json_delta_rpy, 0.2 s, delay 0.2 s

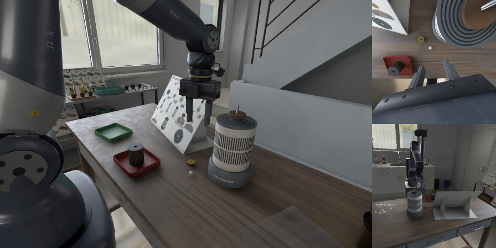R 473 7 223, 0 0 -100, 35 -94 0, 48. Base. Camera 104 -372 438, 59 70 -40, 77 -64 3

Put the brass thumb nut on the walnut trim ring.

{"arm": {"position": {"x": 5.5, "y": 21.3, "z": -41.2}, "rotation": {"roll": 0.2, "pitch": 0.2, "yaw": 9.0}}}
